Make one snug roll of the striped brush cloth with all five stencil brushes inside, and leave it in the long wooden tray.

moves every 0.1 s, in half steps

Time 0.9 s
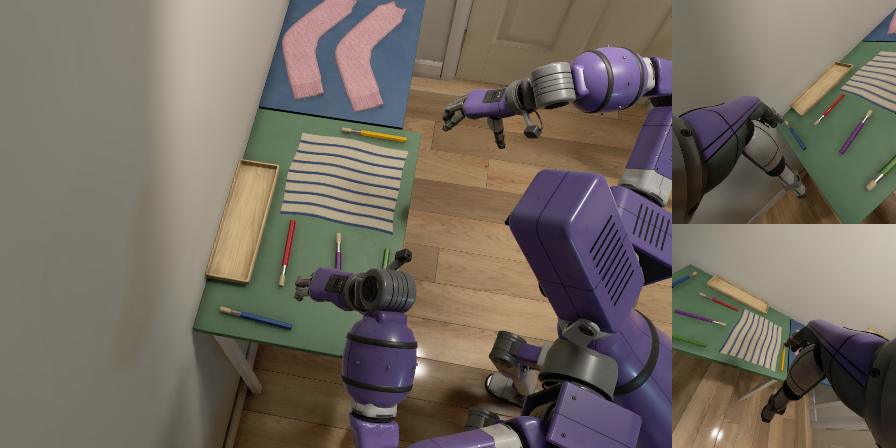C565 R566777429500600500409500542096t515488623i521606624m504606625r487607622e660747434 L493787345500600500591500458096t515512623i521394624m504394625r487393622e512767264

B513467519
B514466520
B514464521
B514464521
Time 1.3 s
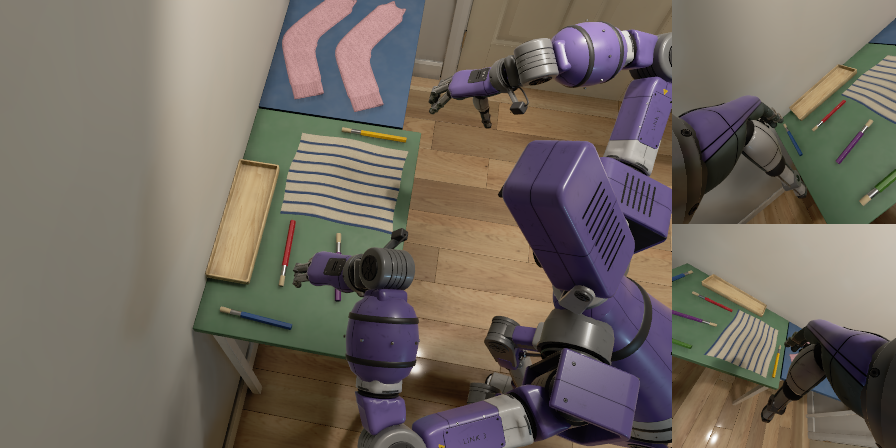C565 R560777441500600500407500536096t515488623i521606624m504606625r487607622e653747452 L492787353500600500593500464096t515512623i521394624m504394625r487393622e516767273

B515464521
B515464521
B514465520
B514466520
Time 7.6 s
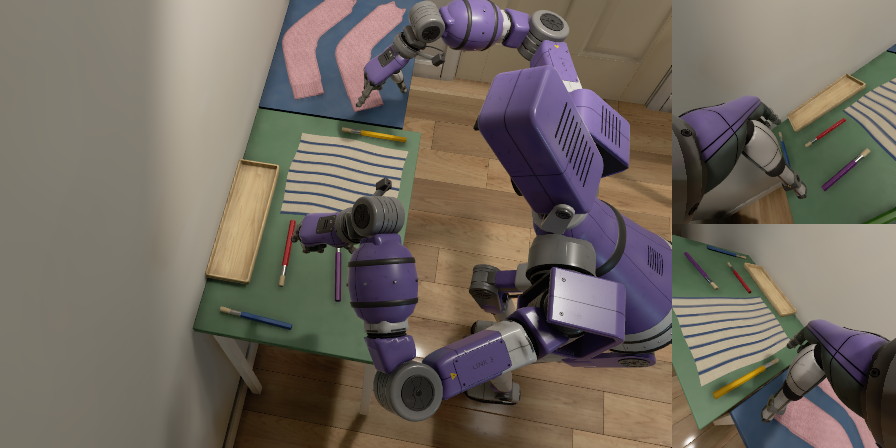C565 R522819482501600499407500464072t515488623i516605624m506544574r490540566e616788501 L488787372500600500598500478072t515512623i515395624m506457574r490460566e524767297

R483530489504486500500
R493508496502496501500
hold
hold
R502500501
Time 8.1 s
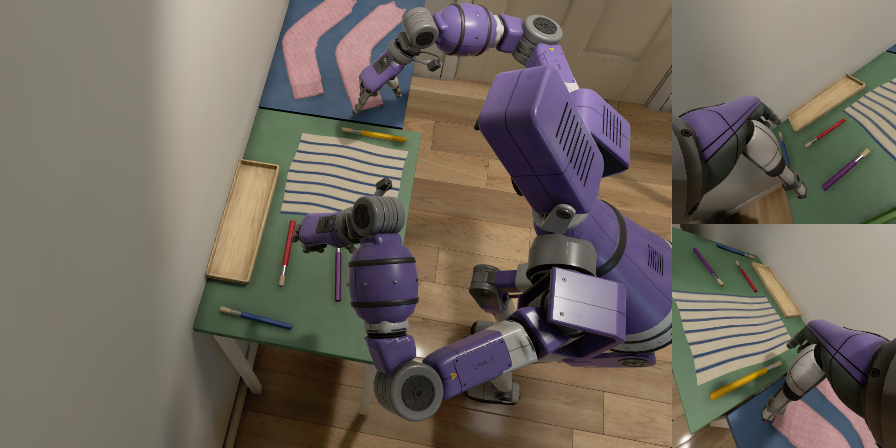C565 R520821482500600500408500460072t515488623i516605624m506544574r490540566e613791501 L488787372500600500598500478072t515512623i515395624m506457574r490460566e524767297

hold
hold
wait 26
R499506497500490500500t500505501i500495501 L495508504t500495502i500511502
R499512494500482500500t500511501i500489501 L491516506t500489502i500517500
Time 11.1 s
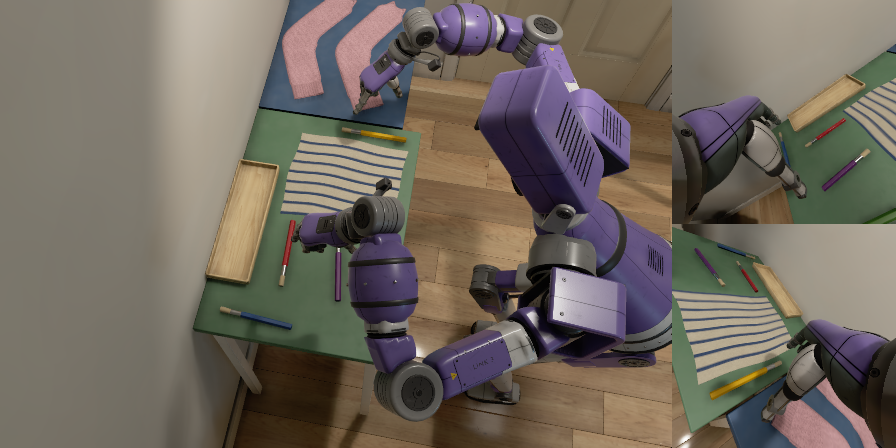C565 R520822481500600500409500458070t515489623i516604624m506544574r490540566e612791501 L488788372500600500598500478070t515511623i515397624m506457574r490460566e524767297

R497514493500478500500t500512501i500489501 L488524511t500489501i500516497
R497514493500476500500t500511500i499488496 L484528514500498500500t500489500i500512490
R496514495500476500500t500510494i499487487 L482536517t500491496i501511484
R498514496500478500500t500512487i501486483 L478542519500498500500t500490490i501510487
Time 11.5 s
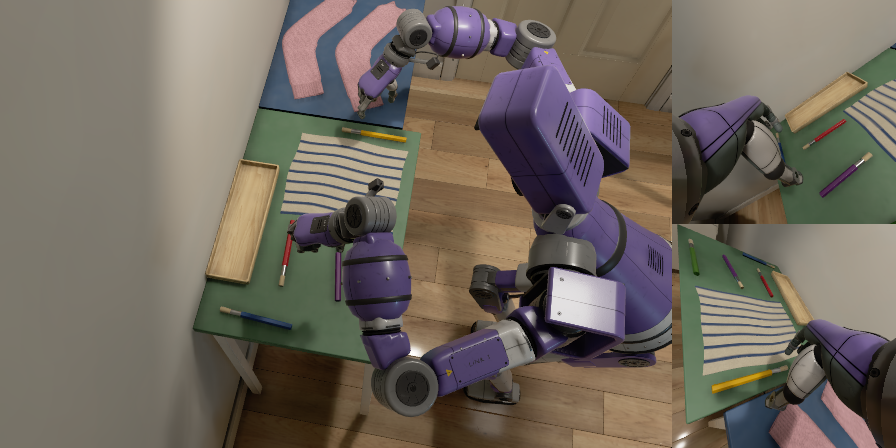C565 R520825480500600500418500443046t515504624i515586621m506544574r490540566e609794500 L485794375500600500598500479044t515497624i515419615m506457574r490460566e522770299

R499514494500478500500t500512483i501489487 L474546522t500488483i501510492
R499514494500478500500t501509487i502490494 L473550523500498500500t500490486i501509498
R497514493500478500500t501511493i501491498 L471556527t501489491i501505500
R498514496500478500500t501510498i501495500 L469556526502498501500t501490497i500504500
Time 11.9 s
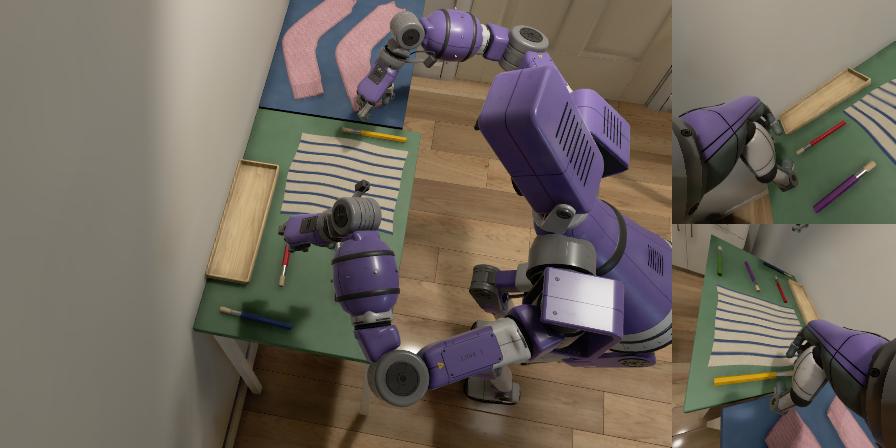C565 R519828479500600500429500430025t516518607i517572608m506544574r490540566e606797499 L479805380501600500598499480025t516483608i517430608m506457574r490460566e520776304

R498516496500478500500t500502500i500499500 L469558526501496503500t500499499i500503499e492522523
R498514496500478500500t500501499i500498499m500500498r500501498 L469556526t500500499i501505498m500500497r500500497e492520528
R499514497500478500500t500499500i500498500m499500500r500501500 L468558527500498500500t500499500i500501500m500499500r501500500e493522526
R499516497501478498500t500502500r500500501 L469560526500498500500i500499501r500500501
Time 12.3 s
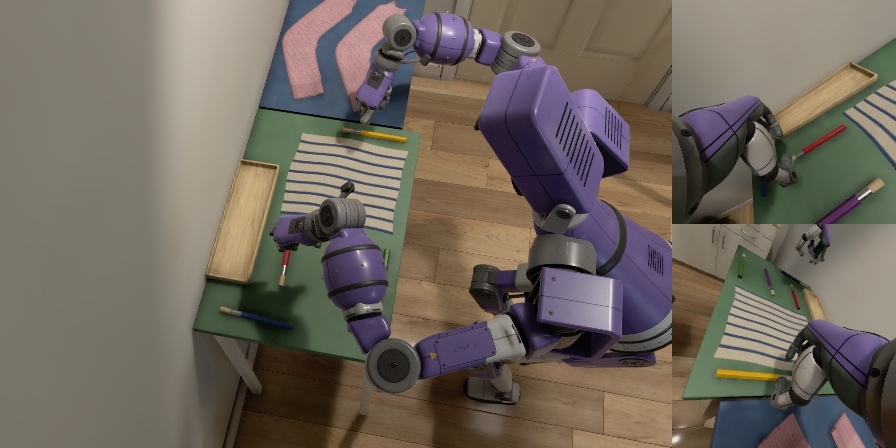C565 R519831478500600500440500420019t517522606i517569607m506544574r490541565e602800497 L473816385500600500598500482019t516480606i517434607m506457573r490460565e518781310

R498516496501478498500t500501500i500499500m500500501r500500501 L473556523t501496500m500500502
R499514497500478500500t500504499i500496499m500500498r500500498 L476556523502498501500t500499499i500501499r499500500
R499514497500476500500t501500500i500499500m501500500r500500499 L479554518502498501500t501498500i500499500
R499514497500476500500t500502500i500498500m500500499r500500499 L484550514500498500500t500499500
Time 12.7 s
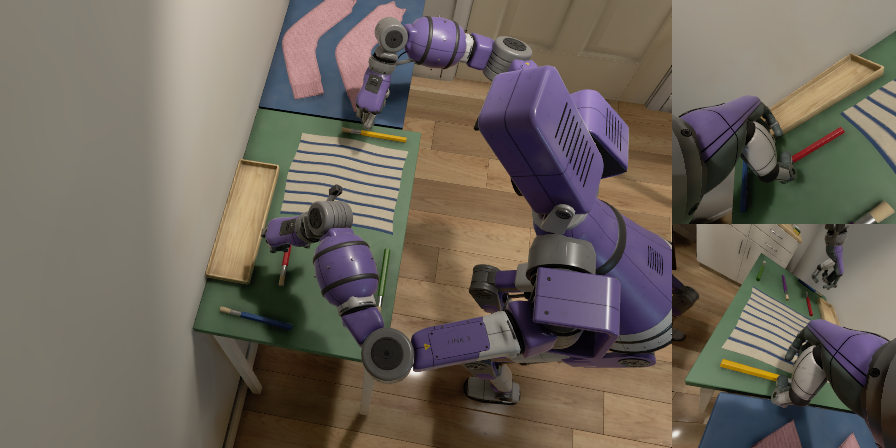C565 R519834478500600500457500410015t517525606i517566607m506544573r490541565e597802495 L466830391500600500599500484016t517476606i517433607m506457574r490460566e518787315

R499516497500478500500i500502501m500500501r500500501 L489546510500498500500
R500516500500478500500t500501500m500500501 L493544507
R498514499500478500500 L495538504
R498514499500480500500 L497532501
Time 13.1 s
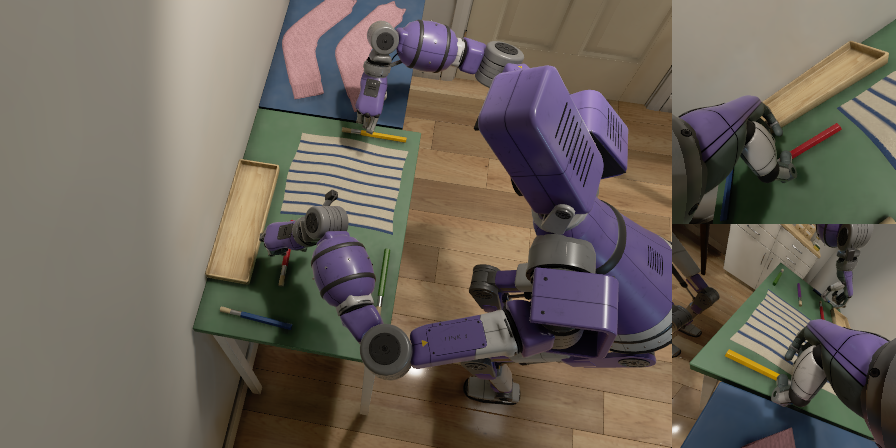C565 R519838477500600500473500404015t517526606i517568608m506544574r490541566e592804494 L465839392500600500599500484016t517475606i517431608m506457574r489460566e518792318

R501522498500488500500 L500526500e502506501
R500524500 L502520501
R500524500 L500510500
R500520500
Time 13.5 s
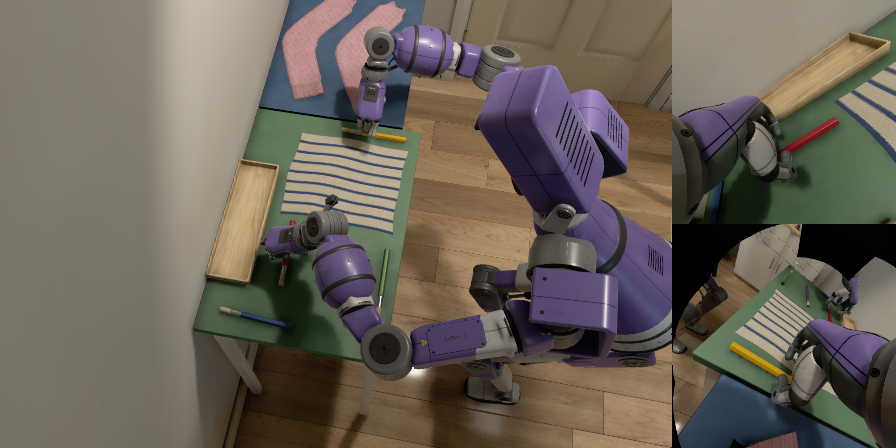C565 R519843477500600500478500402015t517526606i517568608m506544574r490541566e591806492 L465844392500600500599500484016t517475606i517431608m506457574r489460566e518793318

R500510500
hold
hold
R499518502501498498500 L498518499499498502500
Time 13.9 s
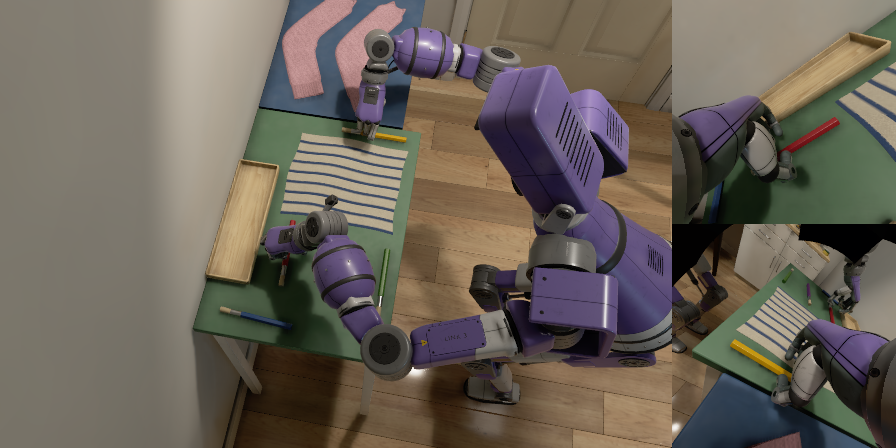C565 R519844477500600500478500402015t517526606i517568608m506544574r490541566e592806492 L464844392500600500599500484016t517475606i517431608m506457574r489460566e518793318

R499538502501496498500 L498536499499496502500
R500542500 L500542500
R500536500 L500536500
R500518500 L500520500
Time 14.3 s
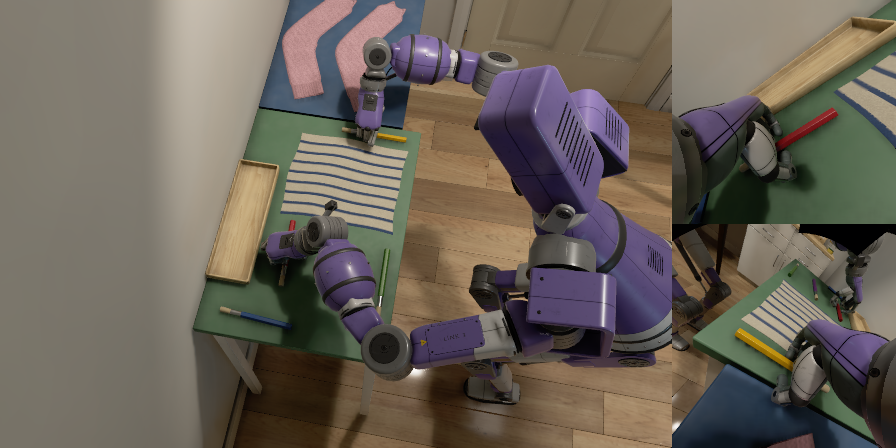C565 R518851477500600500480500402015t517526606i518568607m506544574r490541566e591809491 L464851392499600500599501486016t517475606i517432607m506457574r489460566e519797319

Ri499501501
hold
Rt500499501
Lt500500501
R499506502i499502502 L502508501i499500501
R499502502 L502502501
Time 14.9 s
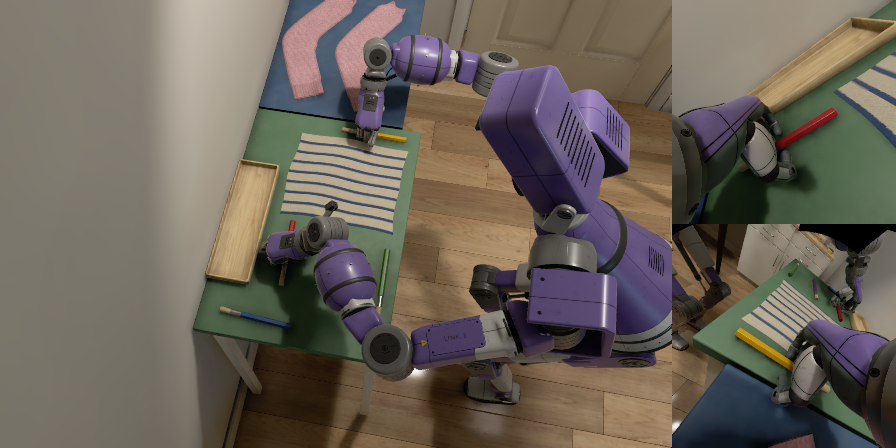C565 R519851477500600500480500402015t517526606i517568607m506544574r490541566e591809491 L464851392499600500599501486016t517475606i517431607m506457574r489460566e519797319

Rt501499501 Li499501502
R500502500i499502502
Ri499502502
hold
Rt500503500i500498501 Lt500497500i500503500
R500502500t500505500i500496501 Lt501495500i501506500
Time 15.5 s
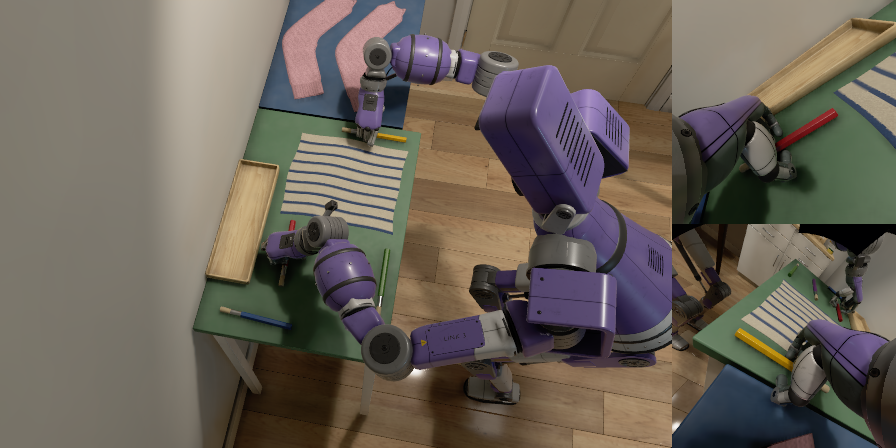C565 R519851477500600500480500402015t518525607i517568607m506544574r490541566e591809491 L464851392499600500599501486015t517474607i517432608m506457574r489460566e519797319

Ri501495501 L500504500
Rt500503500i501495500 Li501505500
Rt500502500i501495500 L502502501t500498500i500505500
Ri500495500 Li500505500
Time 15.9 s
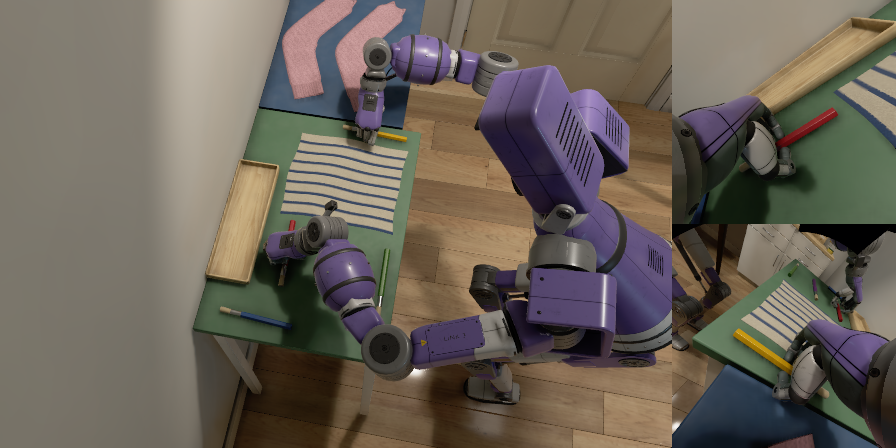C565 R518851477500600500480500402007t518531607i518561608m506544574r490541566e591809491 L464851392499600500599501486006t517469607i518440608m506457574r489460566e519797319

Rt500502499i500495500 Lt500498500i500505500
Rt500503499i500495500 Lt500498500i500500501
Rt500500499i500499499 Lt500499499i500501499m500500499
Rt500502499i500498499m500500498r500500498 Lt501497498i501503498m500500497r501500497
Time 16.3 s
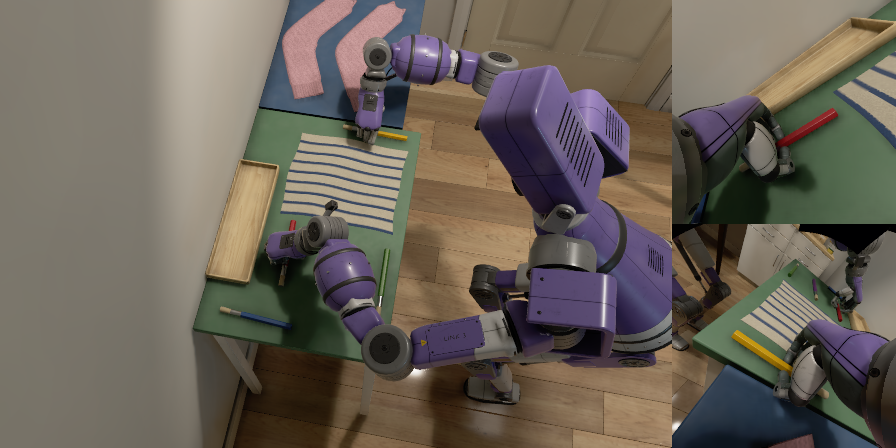C565 R519851477500600500480500402005t517531606i518559608m506544574r490541566e591809491 L464851392499600500599501486005t517469607i518441608m506457574r490460566e519797319

R499500502i501497498m500500497r500500497 L500500500
R499488502t501504499m500500497 L500490500t501497499i501504499m500500497
R500476500500502500500i501496499m500500497r500500497e502486508 L499474502t500497499m500500497r500500497
R499466502499512502500m500500497r500500497 L502454508i500505499m500500497e493474503
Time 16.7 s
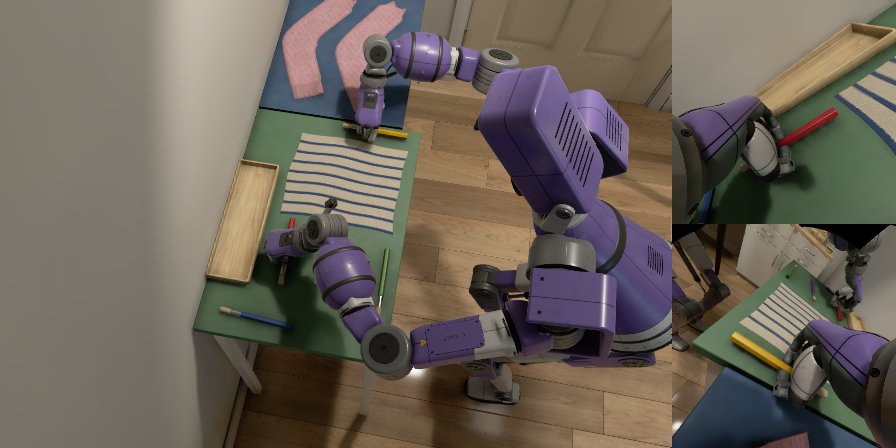C565 R518848477500600500478500402003t518533606i519558607m507544570r490541562e591807492 L464847392500600500599500486003t518468607i519441608m506457570r490460562e519796319

R498466503499524502500i500496499m500500497 L506446520m500500497r500500497e492470512
R494468506499532502500t500504499m500500497r500500497 L512446548500502500500m500500497r500499497e491472537
R493474507498536503500m500500497 L518460576500504500500e492480561
R489478510498538503500t500504498i501496498m500500497r500501498 L522478595500504500500t500496498i501505498m500499498e496488581
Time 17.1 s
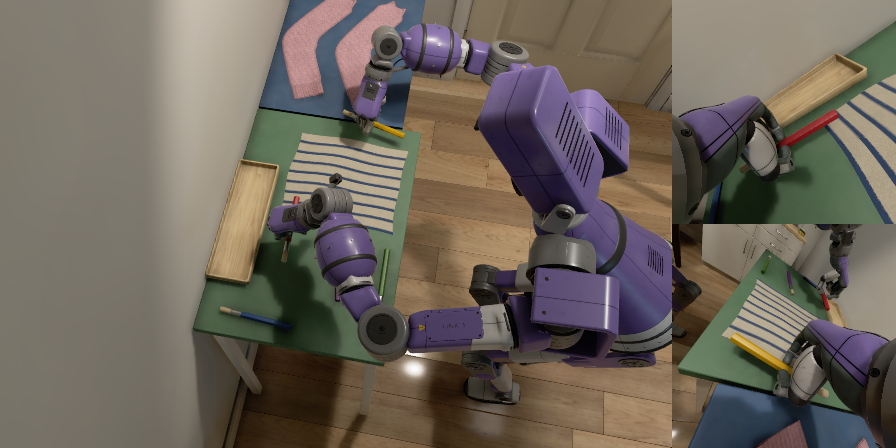C565 R517841479498600499455499411003t518533607i518558608m507544566r490541559e596804494 L467837405499600500599501484003t518467606i518443608m506457566r490459558e517790327

R487482513498540503500m500501498 L527492603500504500500m500499498r500499499e501494591
R485484516498540503500 L528500605500504500500e509498598
R485488516499538502500 L528500605500504500500e517498596
R482490517499538502500 L528500605500504500500e525496599
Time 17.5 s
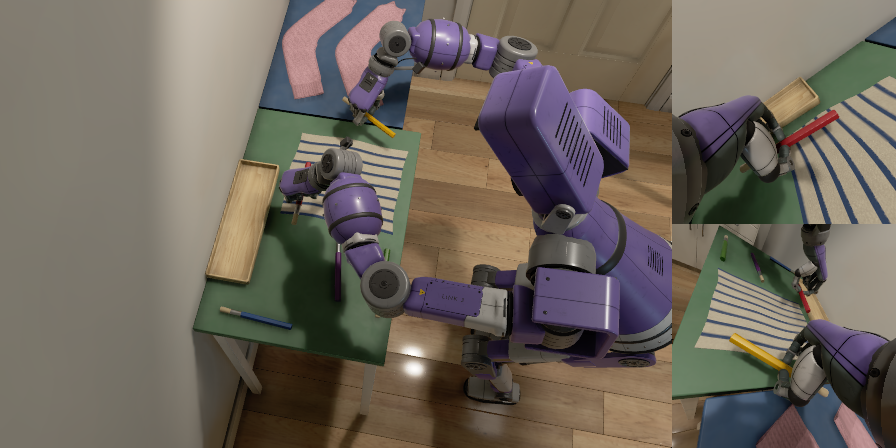C565 R514838482497600499433497426003t518533606i519558608m507545565r490542558e601802496 L473837425500600500598500482003t518467606i518443608m506456565r490458558e519789348

R482492517498538503500 L525506599502504501500e530500598
R481494519500540504500 L521520589501504503500e537504588
R481496519500538504500 L519534571501504503500
R479498518498538503500 L511544545
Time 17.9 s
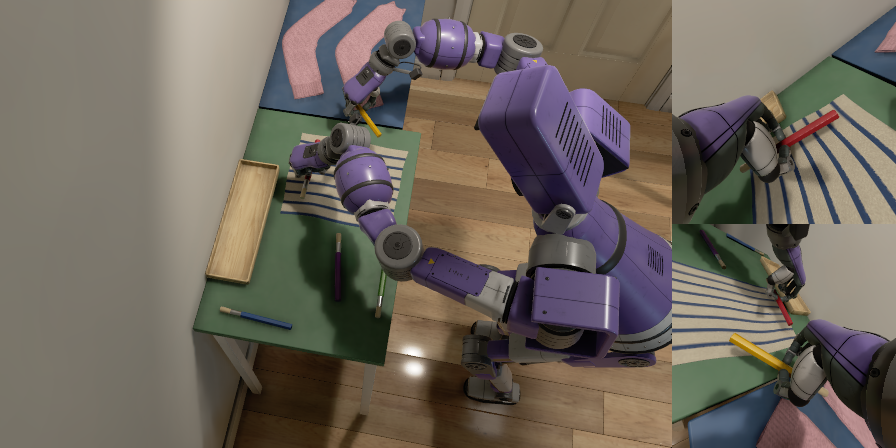C565 R510837485494600499414495448003t518533606i519558608m507545565r490542558e604801497 L478841444500600500598500479003t518467606i518443608m506456565r490458557e526790367

R482498517499538502500 L504548519500502500500
R482500517501540503500 L500542507
R481500519500538504500 L499530502
R479500518498538503500 L500516500
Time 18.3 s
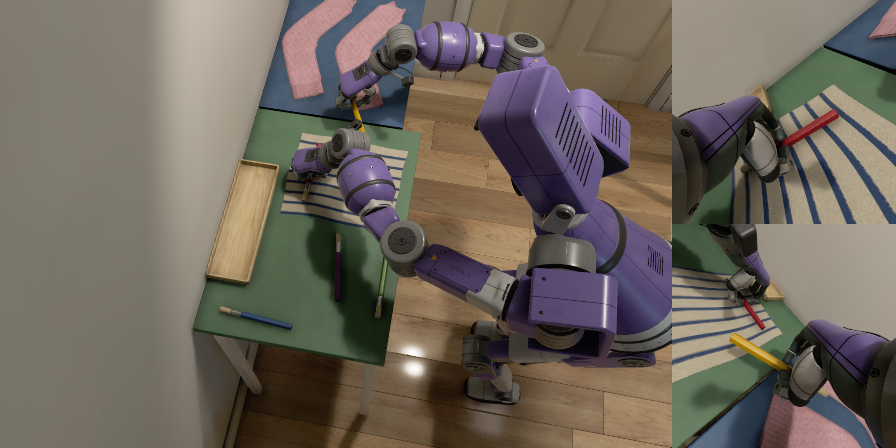C565 R505837490492600500403492479003t518533606i519558608m507545565r490542558e605801498 L478850447500600499598500478002t518467606i518443608m506456565r490458557e530794371

R480500516498538503500
R480500516499540502500
R482502517499538502500
R481500519498538503500
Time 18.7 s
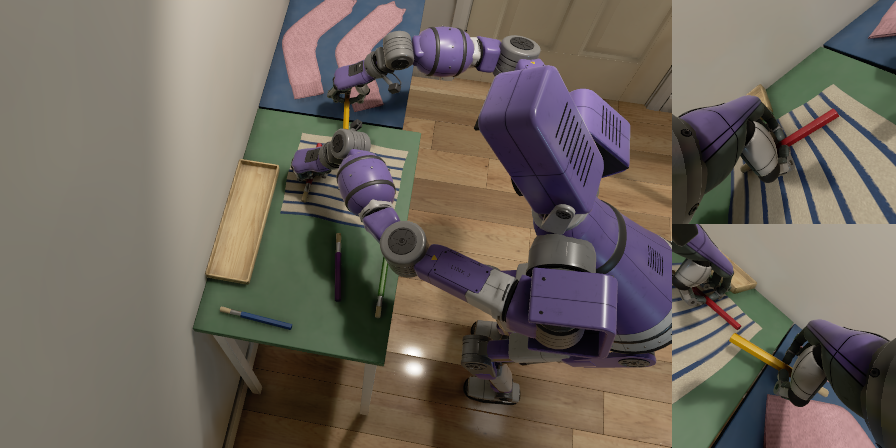C565 R501837493491600501401491505003t518533606i519558608m507545565r490542558e603803497 L478850447500600500598500478002t518467606i518443608m506456565r490458557e530795371

R482500517500536504500
R488500511501524503500
hold
hold
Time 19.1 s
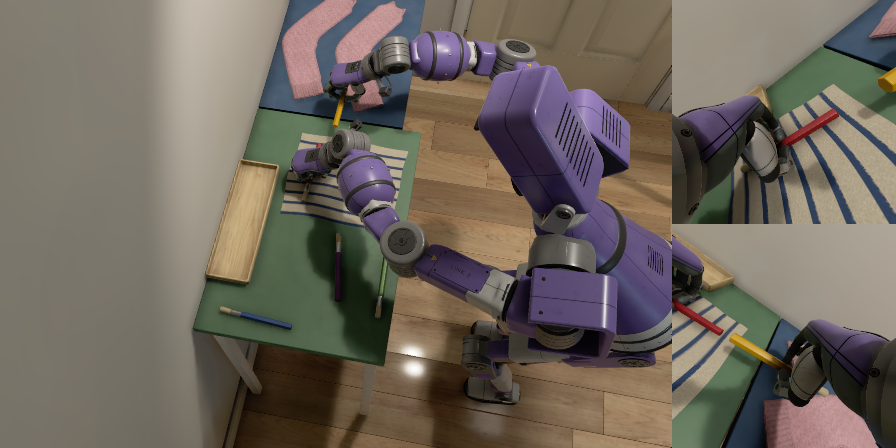C565 R499837496489599502403489522003t518533606i519558608m507545565r490542558e601804496 L478850447500600500598500478002t518467606i518443608m506456565r490458557e530795371

Lt499497499i501505497
Lt500498499i501504497
Lt500499500i500501500
L500498500t500501500i500500501
